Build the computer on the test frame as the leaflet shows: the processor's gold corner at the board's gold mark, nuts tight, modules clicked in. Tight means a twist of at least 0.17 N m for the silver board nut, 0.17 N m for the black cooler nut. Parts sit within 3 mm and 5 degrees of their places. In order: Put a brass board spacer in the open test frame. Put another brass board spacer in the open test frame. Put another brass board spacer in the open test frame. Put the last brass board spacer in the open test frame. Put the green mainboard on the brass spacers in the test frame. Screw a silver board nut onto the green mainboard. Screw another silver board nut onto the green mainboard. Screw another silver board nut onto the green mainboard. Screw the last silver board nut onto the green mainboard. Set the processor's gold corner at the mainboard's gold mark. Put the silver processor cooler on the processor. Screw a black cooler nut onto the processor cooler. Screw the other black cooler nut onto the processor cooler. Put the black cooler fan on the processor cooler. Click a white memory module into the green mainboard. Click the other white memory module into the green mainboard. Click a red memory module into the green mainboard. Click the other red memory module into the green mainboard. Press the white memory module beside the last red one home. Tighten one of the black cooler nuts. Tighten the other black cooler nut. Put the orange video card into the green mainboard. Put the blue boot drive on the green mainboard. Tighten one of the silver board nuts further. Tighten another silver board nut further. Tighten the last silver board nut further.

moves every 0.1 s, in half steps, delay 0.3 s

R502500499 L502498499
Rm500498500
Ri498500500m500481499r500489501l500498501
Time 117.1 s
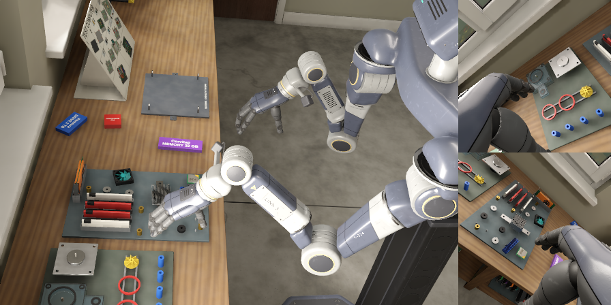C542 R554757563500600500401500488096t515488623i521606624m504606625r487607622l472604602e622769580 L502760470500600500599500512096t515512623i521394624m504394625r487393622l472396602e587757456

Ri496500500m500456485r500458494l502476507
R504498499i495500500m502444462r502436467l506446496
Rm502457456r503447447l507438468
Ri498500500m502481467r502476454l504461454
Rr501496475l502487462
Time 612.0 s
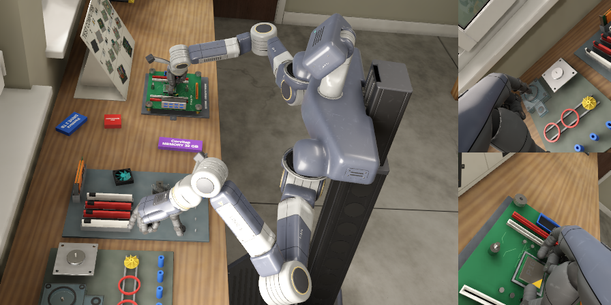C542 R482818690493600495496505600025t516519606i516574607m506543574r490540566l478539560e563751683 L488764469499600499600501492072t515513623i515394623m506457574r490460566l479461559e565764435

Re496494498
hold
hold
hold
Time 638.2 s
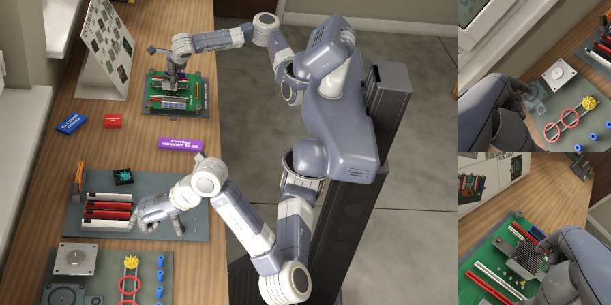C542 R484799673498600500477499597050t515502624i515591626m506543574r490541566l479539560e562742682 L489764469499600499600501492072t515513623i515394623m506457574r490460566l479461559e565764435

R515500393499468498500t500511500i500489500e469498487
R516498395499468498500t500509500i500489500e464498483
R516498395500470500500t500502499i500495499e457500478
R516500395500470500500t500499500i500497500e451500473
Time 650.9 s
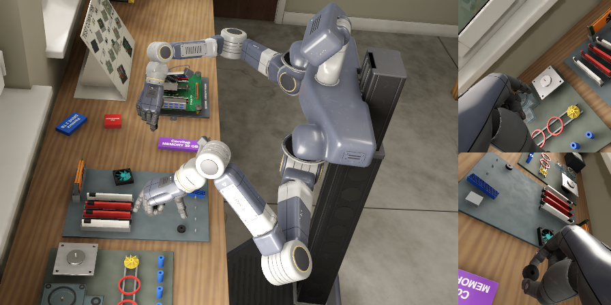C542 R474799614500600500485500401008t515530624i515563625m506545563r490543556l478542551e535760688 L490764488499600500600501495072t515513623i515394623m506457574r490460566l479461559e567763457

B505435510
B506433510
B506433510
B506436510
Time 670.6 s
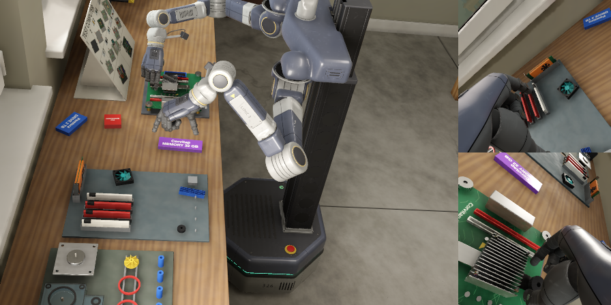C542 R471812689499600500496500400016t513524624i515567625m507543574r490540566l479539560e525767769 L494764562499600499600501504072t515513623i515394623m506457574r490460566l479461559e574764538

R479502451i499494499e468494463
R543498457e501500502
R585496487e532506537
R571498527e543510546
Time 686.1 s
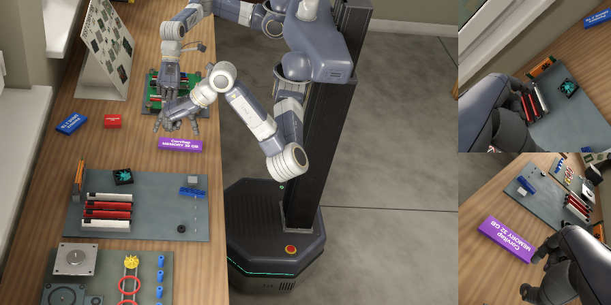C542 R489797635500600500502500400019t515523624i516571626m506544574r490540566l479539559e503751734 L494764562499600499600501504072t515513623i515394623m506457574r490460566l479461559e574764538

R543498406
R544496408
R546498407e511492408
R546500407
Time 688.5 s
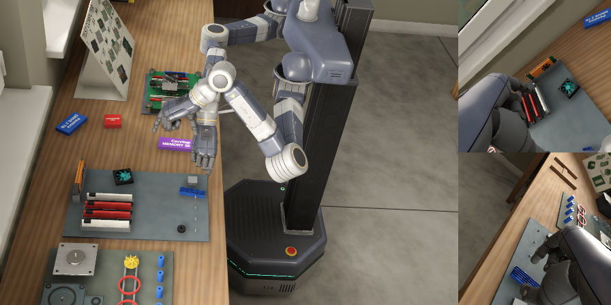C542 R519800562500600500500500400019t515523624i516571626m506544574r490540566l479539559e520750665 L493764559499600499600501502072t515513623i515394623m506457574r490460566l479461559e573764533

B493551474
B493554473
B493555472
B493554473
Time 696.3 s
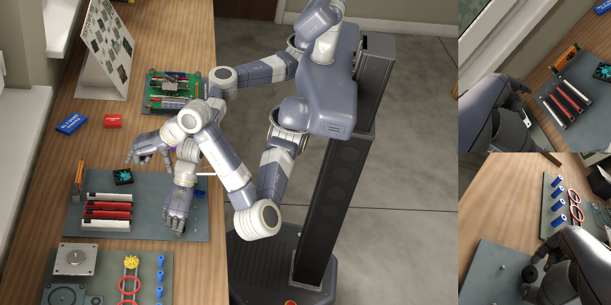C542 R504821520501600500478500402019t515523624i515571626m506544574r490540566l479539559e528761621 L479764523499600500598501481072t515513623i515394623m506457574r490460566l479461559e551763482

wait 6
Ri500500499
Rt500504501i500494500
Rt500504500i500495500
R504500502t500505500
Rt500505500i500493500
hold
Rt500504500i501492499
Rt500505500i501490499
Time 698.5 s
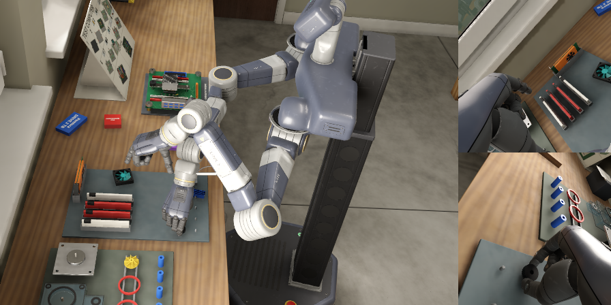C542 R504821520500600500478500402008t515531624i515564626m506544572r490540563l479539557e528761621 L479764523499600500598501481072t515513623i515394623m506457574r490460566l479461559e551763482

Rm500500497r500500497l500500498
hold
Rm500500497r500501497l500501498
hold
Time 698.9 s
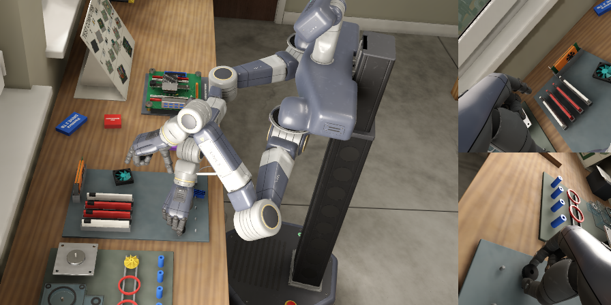C542 R504821520500600500478500402008t515531624i515564626m506544568r490540560l479539554e528761621 L479764523499600500598501481072t515513623i515394623m506457574r490460566l479461559e551763482

Rm500500497l500501498
hold
Rm500501498r499501499l500501499
hold
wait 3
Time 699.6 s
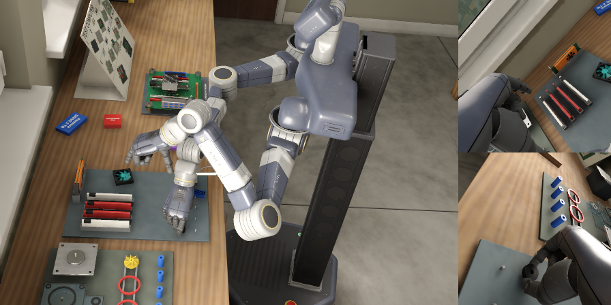C542 R504821520500600500478500402008t515531624i515564626m507545563r490542556l478541551e528761621 L479764523499600500598501481072t515513623i515394623m506457574r490460566l479461559e551763482

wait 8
R502496503
R503472505
R502440511
R502420528e482458531
R500418550e473452554
R500434575e472458577
R499454592500500500500e472474588
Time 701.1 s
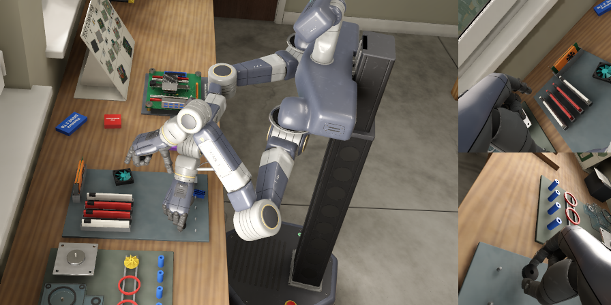C542 R504813522500600500478500402008t515531624i515564626m507545563r490542556l478541551e525755625 L479764523499600500598501481072t515513623i515394623m506457574r490460566l479461559e551763482

R499470599e479482598
R500484604e486488598
R498494605e495496600
R500496604e502500600
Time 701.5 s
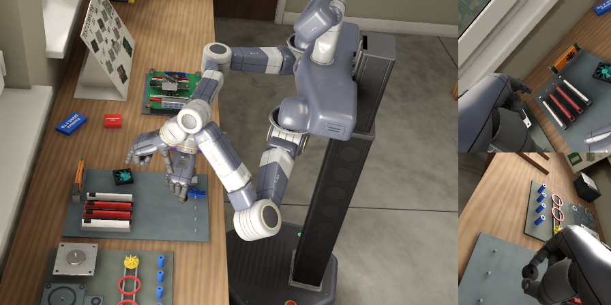C542 R503800539500600500478500402008t515531624i515563626m507545563r490542556l478541551e519748645 L479764524499600500598501481072t515513623i515394623m506457574r490460566l479461559e551763482

R500498604e509504600
R498500605e516506595
R498502605e523512595
R500500604e528514589
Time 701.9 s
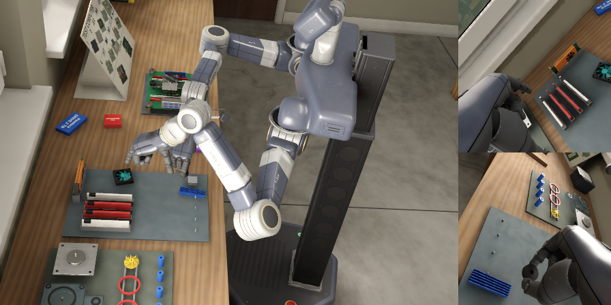C542 R502798562500600499478499402008t515531624i515563626m507545563r490542556l478541551e520747668 L479764523499600500598501481072t515513623i515394623m506457574r490460566l479461559e551763482

R500498604e537514591
R498500605e542514585
R498500605e548512579
R498498605e553514575
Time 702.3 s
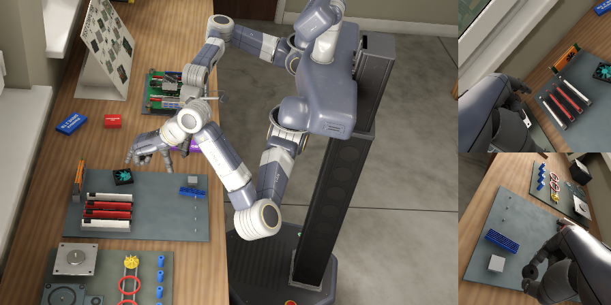C542 R502799585500600499478499402008t515531624i515563626m507545563r490542556l478541551e526749689 L479764524499600500598501481072t515513623i515394623m506457574r490460566l479461559e551763482

R500498604e558514572
R499500602e558514562
R497500603e562520557
R498500605e562520550
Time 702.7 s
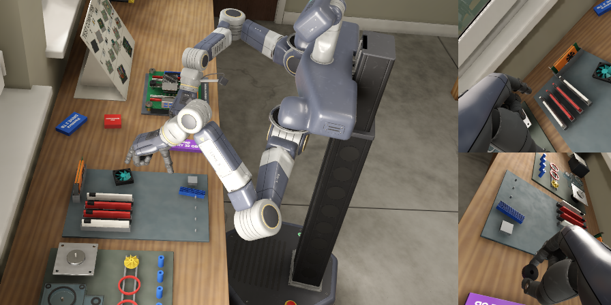C542 R501799609500600500478499402008t515531624i515563626m507545563r490542556l478541551e539752707 L479764524499600500598501481072t515513623i515394623m506457574r490460566l479461559e551764482

R500500604e559514542
R497498603e559512538
R497498603e557514532
R500500604e553516525
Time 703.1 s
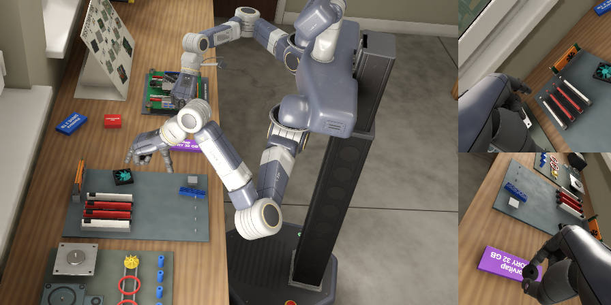C542 R500799632500600500478500402008t515531624i515563626m507545563r490542556l478541551e553757719 L479765524499600500598500481072t515513623i515394623m506457574r490460566l479461559e551764482

R498500605e548508521
R497500603e543504517
R499500602e538504513
R499500602e531500510
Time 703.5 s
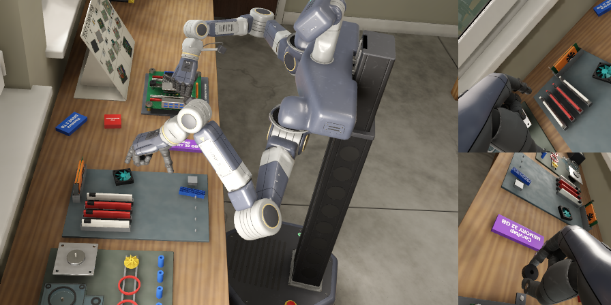C542 R499799655500600499478499402008t515531624i515563626m507545563r490542556l478541551e566759725 L479764524499600500598501481072t515513623i515394623m506457574r490460566l479461559e551764482

R497500600e522498507
R497502593e515500504
R500518565
R502532535
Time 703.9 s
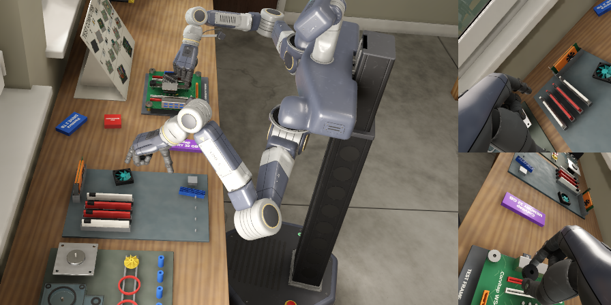C542 R499799678500600499478499402008t515531624i515563626m507545563r490542556l478541551e573760728 L479764524499600500598501481072t515513623i515394623m506457574r490460566l479461559e551764482

R500524514
hold
hold
hold
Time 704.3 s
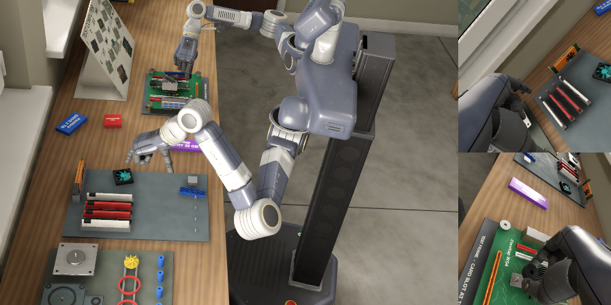C542 R498803691500600499478499402008t515531624i515563626m507545563r490542556l478541551e575763728 L479764524499600500598501481072t515513623i515394623m506457574r490460566l479461559e551764482

hold
hold
hold
R501498497
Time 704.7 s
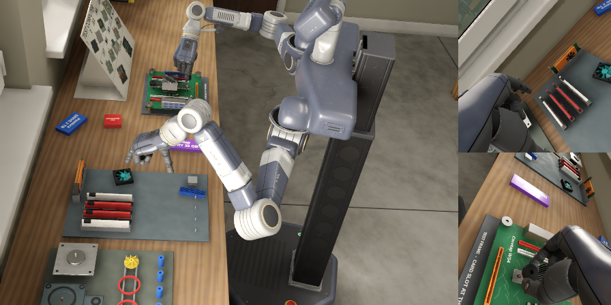C542 R498804691500600500478500402008t515531624i515563626m507545563r490542556l478541551e575763728 L479764524499600500598501481072t515513623i515394623m506457574r490460566l479461559e551764482

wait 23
Rt502512497r500501499l500501500
hold
hold
hold
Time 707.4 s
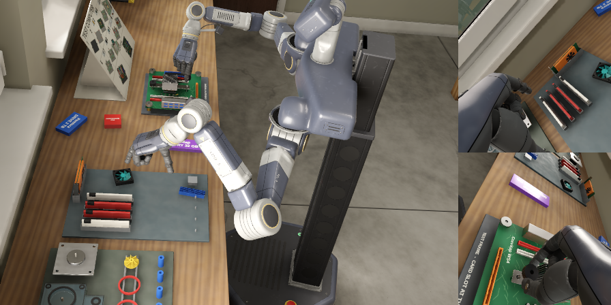C542 R498804691500600500478500402008t515531624i515563626m507545563r490542556l478541551e575763728 L479764524499600500598501481072t515513623i515394623m506457574r490460566l479461559e551764482

hold
R503502501
R503506501499500503500
R502508499
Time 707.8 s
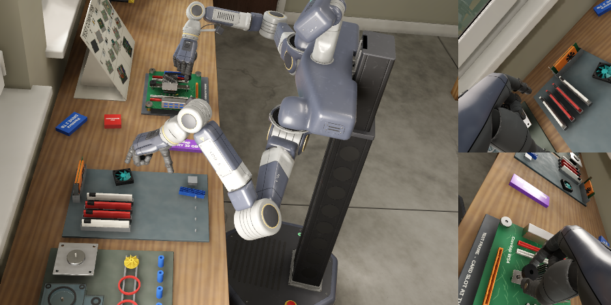C542 R498804691500600500478500402008t517531625i515563626m507545563r490543556l478542551e575763728 L479764524499600500598501481072t515513623i515394623m506457574r490460566l479461559e551764482

R502510499499500503500
R502510499
R503510501498500501500
R503510501
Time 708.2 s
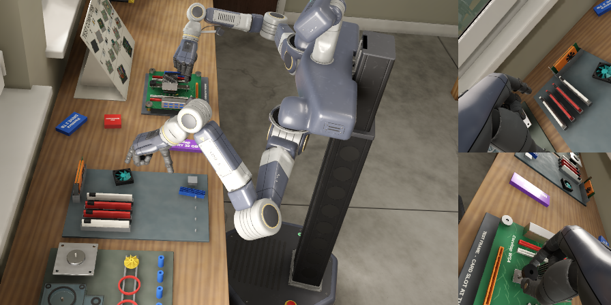C542 R498806690499600500478499402008t517531625i515563626m507545563r490543556l478542551e576764728 L479764524499600500598501481072t515513623i515394623m506457574r490460566l479461559e551764482

R500510500
R500510500
R502510499t499512497
R503510501
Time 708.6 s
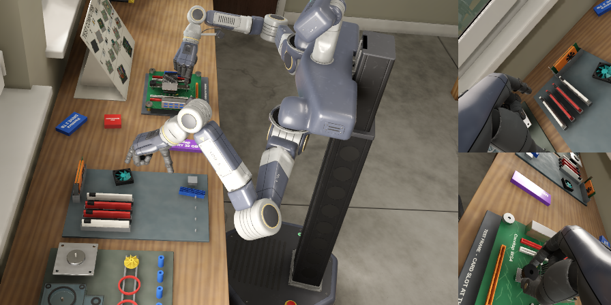C542 R498808691498600499478498402008t517531625i515563626m507545563r490543556l478542551e576766727 L479764524499600500598501481072t515513623i515394623m506457574r490460566l479461559e551764482

R503510501e500498500
R503510501t500513496
R503506501
hold
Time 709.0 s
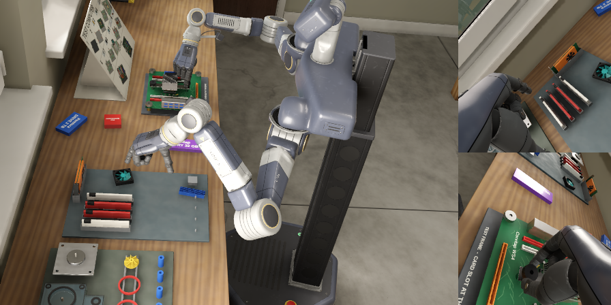C542 R498811690498600499478498402008t515531625i515563626m507545563r490543556l478542551e576767727 L479764524499600500598501481072t515513623i515394623m506457574r490460566l479461559e551764482

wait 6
Rt502512497
R503502501t502510497i502488496
R504502499503500508500t501504499i501495499
R506502498505500518500t500499500i500501500
R508502497507500524500t500499500i500502500
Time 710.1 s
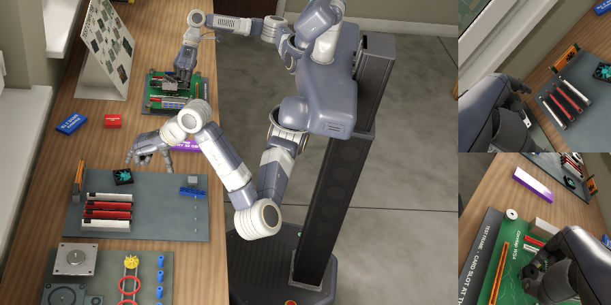C542 R498811690498600499478498402008t515531624i515563626m507545563r490543556l478542551e576767727 L479764524499600500598501481072t515513623i515394623m506457574r490460566l479461559e551764482

R508502497507500524500t500497500i500503500
R525500505504500517500t500496500i500504500
R544500516t500496500m500498503r500499504l501498502e553504503
R504500524501500502500t500499500i500501499m500499506l500499502e504492502
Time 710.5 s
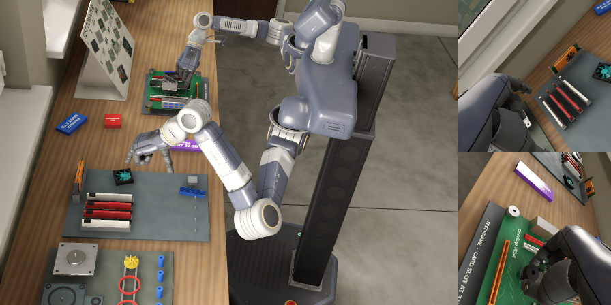C542 R498812690482598503478499402012t515528625i515566626m507545563r490543556l478542551e584770728 L479764524499600500598501481072t515513623i515394623m506457574r490460566l479461559e551764482

R439498524i500499499r500498507l500499504e440488497
R428498493m500500506l500499503e428492493
R458502458i499491499m500500506r500500504l501498504e455496494
R522500447m500500502r500500502l501498503e510504501
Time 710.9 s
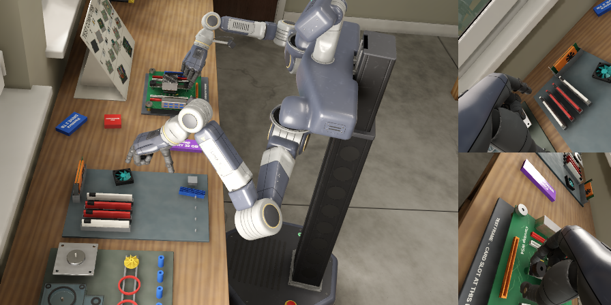C542 R498811694479598504479499402019t515526624i516576626m507544568r490541560l478541553e585770728 L480764523499600500598501481072t515513623i515394623m506457574r490460566l479461559e551763482

R576496463m500500502r500500502l501499504e562508507
R577496504m500500502r500500502l501500502
R546496539t510510499r500500502
R480498552t503505499l500500501
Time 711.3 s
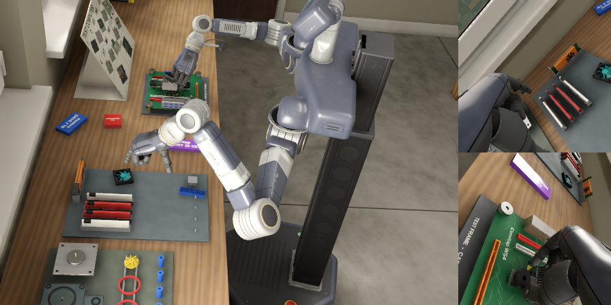C542 R499812686479598505478501402023t507517625i515567625m507544572r490541564l478539558e586770728 L478764524500600499598500481072t515513623i515394623m506457574r490460566l479461559e551763482

R426502537t500501500e428486497
R425502495e427484496
R457502461e455494494
R525498447e513504501
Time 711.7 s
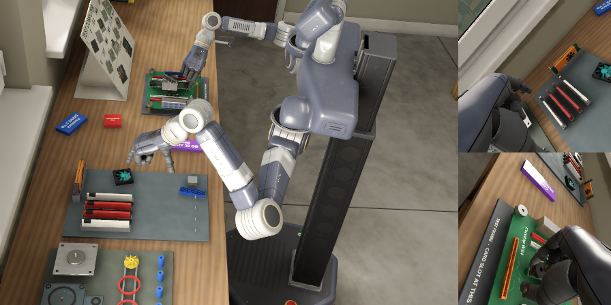C542 R498811693479598503480499402017t516527624i515574626m507544574r490541566l479539559e584770728 L479764523499600500598501481072t515513623i515394623m506457574r490460566l479461559e551764482

R578496462i500502500e562510507
R577498504t503501500e565510504
R546498539t510510499e542504501
R480500552t504505499e483496499
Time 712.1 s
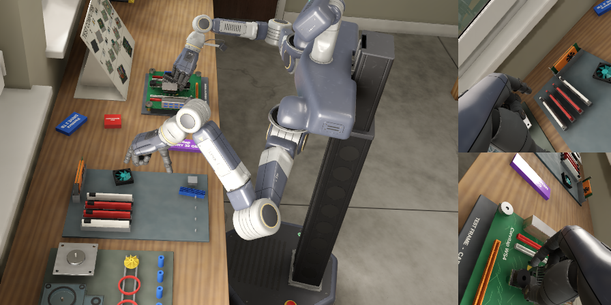C542 R499812686479598505478501402023t506517625i515566625m507544574r490541566l478539560e586770728 L478764524500600500598500481072t515513623i515394623m506457574r490460566l479461559e551764482

R425502536t501501500e430490496
R426500494e426488494
R459502460i499492499e458494495
R525498447t499500500e513504501
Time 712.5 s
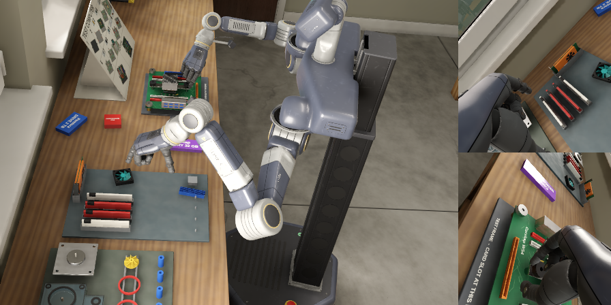C542 R497812693479598503479499402017t516527624i516574626m507544574r490541566l478539560e584770728 L479764523499600500598501481072t515513623i515394623m506457574r490460566l479461559e551764482

R576496463i499500500e562510507
R577498504e567506506
R546498539t510511499
R480498552
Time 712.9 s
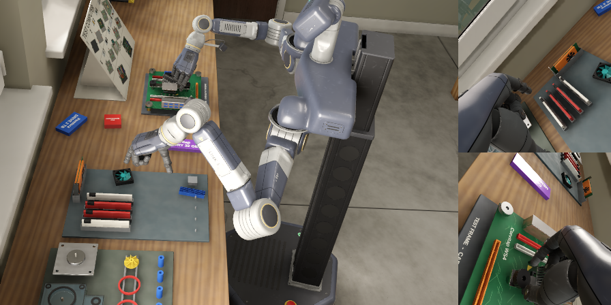C542 R499812686479598505478500402023t506517625i515567625m507544574r490541566l478539560e586770728 L478764524500600499598500481072t515513623i515394623m506457574r490460566l479461559e551764482

R426500537t501501500
R427502496e429486495
R459502460
R525498447
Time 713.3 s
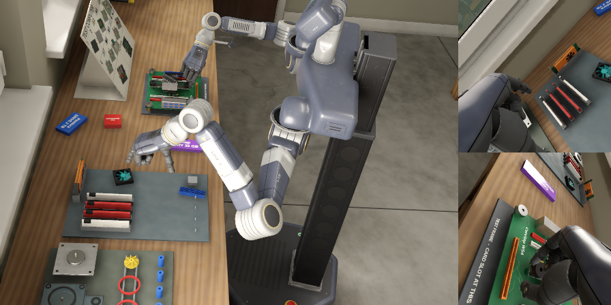C542 R497812693479598503479499402017t516527624i515574626m507544574r490541566l478539560e584771728 L479764523499600500598501481072t515513623i515394623m506457574r490460566l479461559e551764482

R576498463
R577498504i500501500e567504506
R544498538t509510499
R480500552
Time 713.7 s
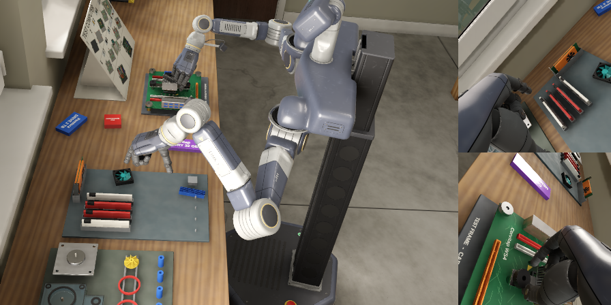C542 R499812687479598505478501402023t507517625i515567625m507544574r490541566l478539560e586771728 L478764524500600499598500481072t515513623i515394623m506457574r490460566l479461559e551764482

R426502537t500501500
R427500496e429488495
R459502460i500492499e456488496
R524498446e511498502
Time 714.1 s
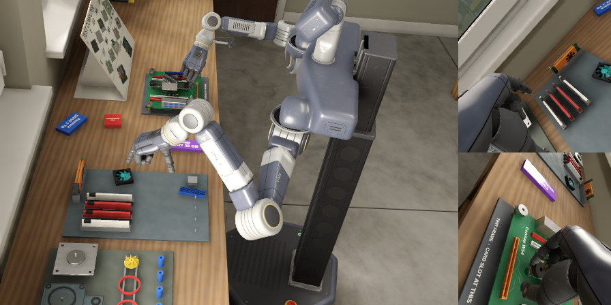C542 R497812693479598503479499402017t515527624i515574626m507544574r490541566l478539560e584771728 L479764523499600500598501481072t515513623i515394623m506457574r490460566l479461559e551764482

R578498462e562508507
R577498504i500501500
R546496539t511510499
R480498552t504505499
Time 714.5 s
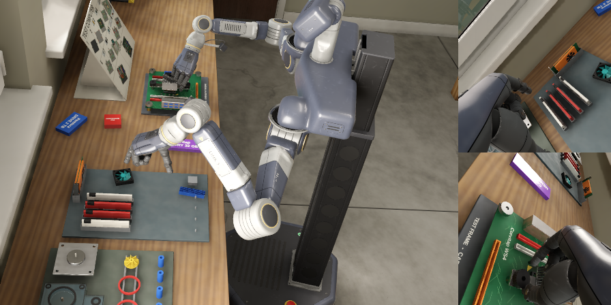C542 R499812686479598505478501402023t506517625i515567625m507544574r490541566l478539560e586770728 L478764524500600499598500481072t515513623i515394623m506457574r490460566l479461559e551764482

R426502537t501501500e430490496
R427502496e429486495
R461502459i499492499e458494495
R524500446e511500502
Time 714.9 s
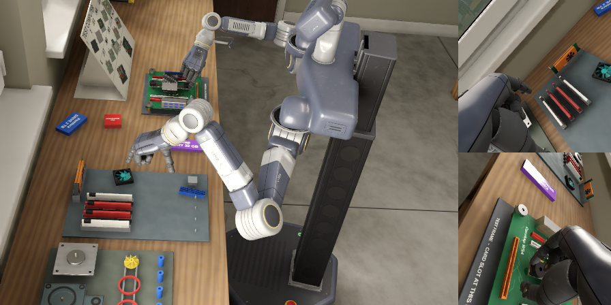C542 R497812693479598503479499402017t516527624i516575626m507544574r490541566l478539560e584770728 L479764523499600500598501481072t515513623i515394623m506457574r490460566l479461559e551764482

R576498463e560506508
R577498504e568510505
R546498539t510510499e542506501
R482498553t503505499e486496500
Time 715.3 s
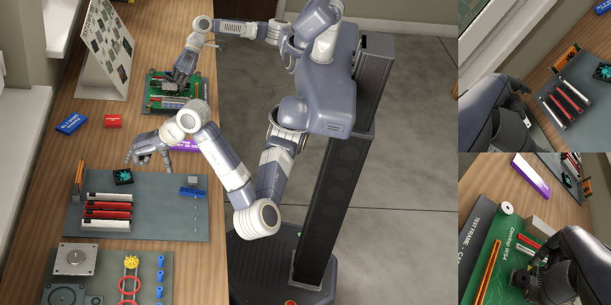C542 R499813686479598505478501402023t507517625i515567625m507544574r490541566l478539560e586770728 L478764524500600500598500481072t515513623i515394623m506457574r490460566l479461559e551764482

R428500536t500501500e430490496
R426500494i499500500e428492493
R457502461e455494494
R523500448i500498500e510504501
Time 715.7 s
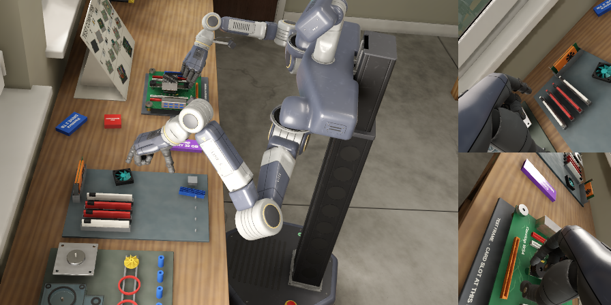C542 R498812693479598503480499402017t516527624i516574626m507544574r490541566l478539560e585770728 L480764523499600500598501481072t515513623i515394623m506457574r490460566l479461559e551764482

R576498463e562508507
R577498504e567506506
R546498539t510510499e543504503
R481500551e486496500
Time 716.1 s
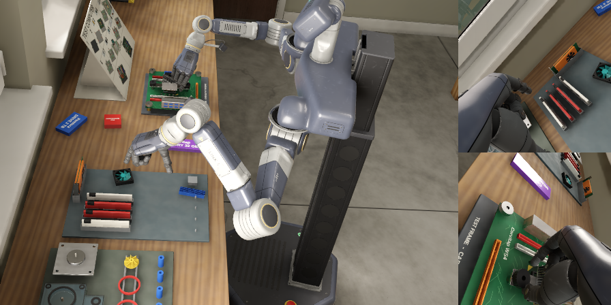C542 R499813686479598505478501402023t506517625i515567625m507544574r490541566l478539560e586770728 L478764524500600499598500481072t515513623i515394623m506457574r490460566l479461559e551764482

R425500536t501501500e430488496
R427500496i499500500
R458504463i499493499
R522502447t499500500i500498500
